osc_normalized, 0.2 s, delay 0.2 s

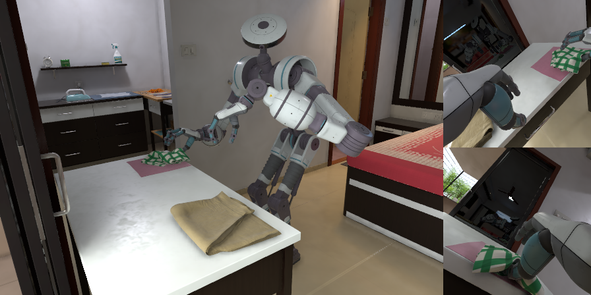R 691 -47 919, 82 8 -56, 56 5 83, 68, tips 21 14 153, 30 102 155, 5 103 154. L 604 292 1029, 13 -5 -99, -94 31 -14, 50, tips 21 -23 154, 30 -93 155, 6 -93 155. Base. Camera 1290 1363 1394, -51 -81 -30, -84 54 -3

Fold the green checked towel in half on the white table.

[-0.012, 0.000, -0.015, 0.000, 0.000, 0.000, 0.08, 0.000, 0.016, 0.000, 0.000, -0.022, 0.000, 0.000, -0.020, 0.000, 0.000, 0.000, 0.000, 0.000, 0.000, 0.000, 0.16, 0.000, 0.000, 0.000, 0.000, 0.000, 0.000, 0.000, 0.000, 0.000, 0.000, 0.000, 0.000]
